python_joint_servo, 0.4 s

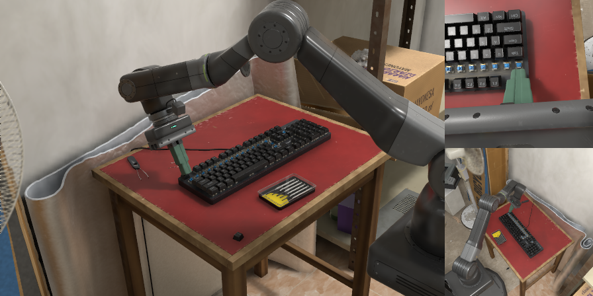R joints -25 63 43 13 99 26, 601 243 45, -48 2 -88, 3 100 1, 0. Torso joints 323. Base. Camera -246 918 710, 63 -60 -49, -71 -71 -5
arm.servo_j([-0.443, 1.099, 0.754, 0.231, 1.736, 0.457])
arm.gripper.move(0.000)
torso.move(0.323)
base.move(0.000, 0.000, 0.000)

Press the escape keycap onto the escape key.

arm.servo_j([-0.443, 1.080, 0.758, 0.231, 1.748, 0.462])
torso.move(0.322)
